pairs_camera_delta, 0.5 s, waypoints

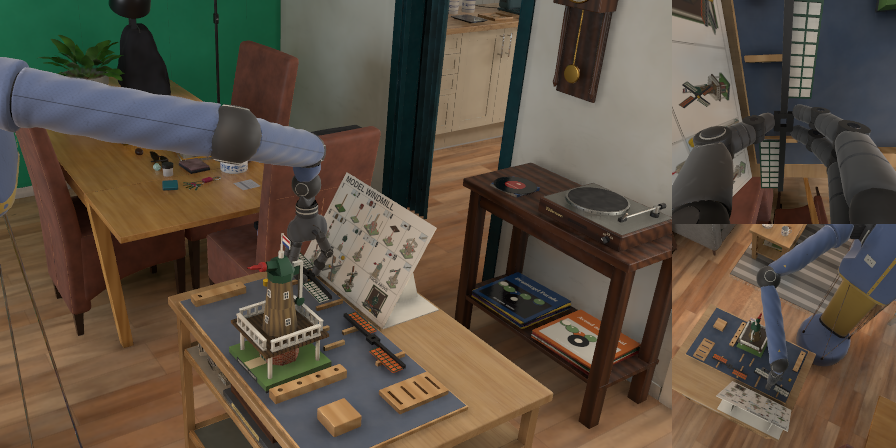R -76 131 2084, 0 89 46, -89 21 -41, 21, tips 0 -23 176, 15 20 178, -15 21 178. Base. Camera 1126, 4 -90 -44

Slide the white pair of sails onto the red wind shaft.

position x=-100 y=-23 z=-55 rotation rx=+13.5 ry=+29.5 rz=+3.1 grip=-15 thumb thumb_x=+0 thumb_y=+12 thumb_z=-4 index index_x=+0 index_y=-10 index_z=-3 middle middle_x=+0 middle_y=-9 middle_z=-3 | base forward=+0 left=+0 turn_left=+0.0
